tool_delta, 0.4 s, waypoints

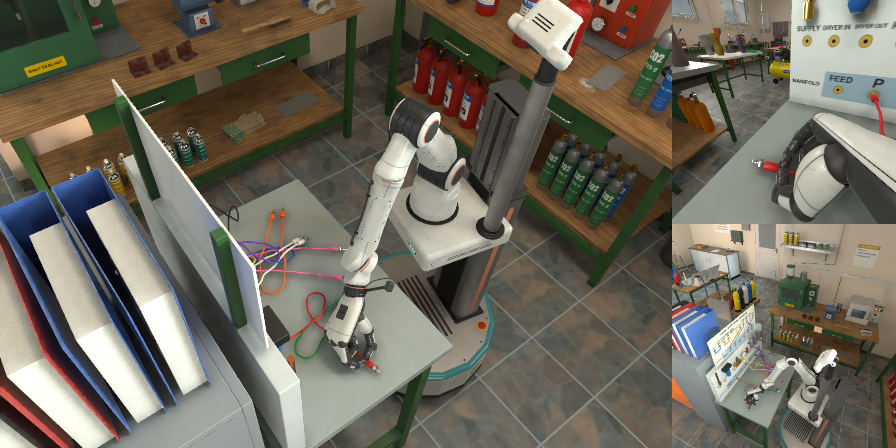R 100 1410 673, 39 83 -40, -71 0 -70, 0, tips 25 54 155, 27 74 157, 9 62 93, -14 58 83, -30 59 75. Base. Camera 1409, 1 77 64, 100 -1 0

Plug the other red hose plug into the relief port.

R508500489t501511495i501490494m500502496r499502496l500501498
